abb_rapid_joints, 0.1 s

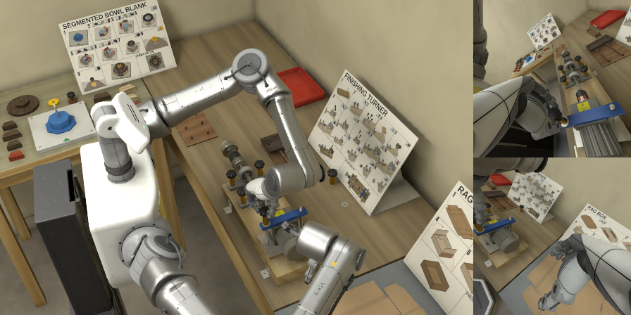R joints 55 90 -45 119 -80 62 -159, 477 -265 247, -22 12 -97, 89 43 -14, 89, tips 10 -2 134, 25 104 136, 6 104 135, -12 104 131. L joints 110 24 -98 98 -57 99 19, 407 0 211, -1 -1 -100, 40 -91 0, 22, tips 15 -30 134, 26 -69 136, 6 -68 135, -11 -45 61. Torso joints 712. Base. Camera 127 -1173 1492, 14 73 -66, 96 -26 -9
T_ROB_R: MoveAbsJ [54.9,90.4,-45.3,118.6,-79.8,61.6,-158.6], vmax, fine, tool0;
T_ROB_R: g_MoveTo 89.2;
T_ROB_R: Set_thumb [10.1,-1.7,133.6];
T_ROB_R: Set_index [24.9,103.6,135.6];
T_ROB_R: Set_middle [6.4,103.8,135.5];
T_ROB_R: Set_ring [-11.6,104.2,131.4];
T_ROB_L: MoveAbsJ [110.0,24.4,-98.4,97.6,-57.0,99.2,19.0], vmax, fine, tool0;
T_ROB_L: g_MoveTo 22.4;
T_ROB_L: Set_thumb [15.1,-29.7,133.9];
T_ROB_L: Set_index [25.9,-68.7,135.5];
T_ROB_L: Set_middle [5.9,-67.8,134.7];
T_ROB_L: Set_ring [-10.8,-45.4,60.9];
Set_torso [712.0];
Set_base [0.0,0.0,0.0];

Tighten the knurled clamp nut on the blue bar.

T_ROB_R: MoveAbsJ [54.9,90.5,-45.2,118.6,-79.7,61.7,-158.6], vmax, fine, tool0;
T_ROB_R: g_MoveTo 89.1;
T_ROB_R: Set_thumb [10.1,-2.3,133.6];
T_ROB_R: Set_middle [6.3,104.7,134.8];
T_ROB_R: Set_ring [-11.7,104.6,131.4];
T_ROB_L: MoveAbsJ [114.8,22.5,-98.1,103.5,-67.7,99.1,1.7], vmax, fine, tool0;
T_ROB_L: g_MoveTo 7.6;
T_ROB_L: Set_thumb [15.1,-47.6,128.9];
T_ROB_L: Set_index [24.1,-57.1,132.0];
T_ROB_L: Set_middle [5.8,-60.0,131.5];
T_ROB_L: Set_ring [-10.8,-46.4,60.4];
Set_torso [711.0];
Set_base [-0.1,-0.1,0.0];
